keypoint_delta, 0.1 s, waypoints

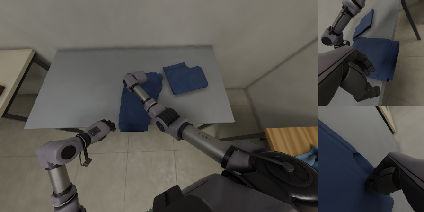R -215 707 448, 3 95 30, -98 -3 21, 0, tips 14 42 125, 21 50 125, 5 48 126, -11 47 122, -28 49 110. L -275 593 76, -13 98 12, -69 0 -73, 35, tips 15 -22 124, 23 -72 125, 5 -72 125, -13 -72 121, -33 -73 109. Base. Head -25 69. Camera 726, 0 93 36, 100 0 0

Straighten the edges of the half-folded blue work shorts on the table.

R494501498500500500500500500t502514496i499492497m500496498r499501500l500500500 L501500501495499496502500502t500500500i500500500m500500500r499499500l500499500 B500500500 E505500
